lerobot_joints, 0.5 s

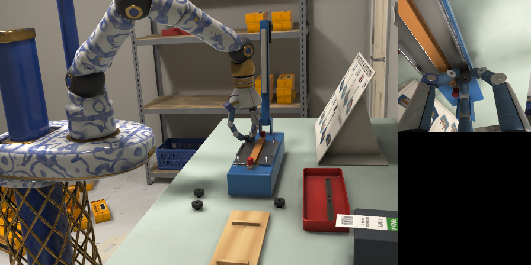R joints 35 48 59 105 -47 54 -85, 518 78 963, 2 6 -100, -64 77 3, 23, tips 0 -18 147, 17 10 147, -18 10 147. Torso joints 594. Base. Camera 764 -1236 1367, -28 92 -28, 96 27 -7
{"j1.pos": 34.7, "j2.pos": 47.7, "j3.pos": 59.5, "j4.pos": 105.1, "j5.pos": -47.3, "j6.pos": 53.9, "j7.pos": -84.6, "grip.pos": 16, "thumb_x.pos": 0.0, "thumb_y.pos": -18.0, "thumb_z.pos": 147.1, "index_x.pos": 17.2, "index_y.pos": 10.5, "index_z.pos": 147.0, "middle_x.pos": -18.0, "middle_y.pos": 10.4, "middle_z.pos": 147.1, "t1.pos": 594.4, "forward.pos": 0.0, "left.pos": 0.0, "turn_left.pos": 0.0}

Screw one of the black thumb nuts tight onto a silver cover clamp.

{"j1.pos": 32.1, "j2.pos": 45.2, "j3.pos": 55.2, "j4.pos": 105.0, "j5.pos": -43.2, "j6.pos": 51.7, "j7.pos": -68.9, "grip.pos": 4, "thumb_x.pos": 0.0, "thumb_y.pos": -6.5, "thumb_z.pos": 140.7, "index_x.pos": 1.9, "index_y.pos": 0.8, "index_z.pos": 137.6, "middle_x.pos": -1.5, "middle_y.pos": 0.7, "middle_z.pos": 137.7, "t1.pos": 594.4, "forward.pos": 0.0, "left.pos": 0.2, "turn_left.pos": 0.0}
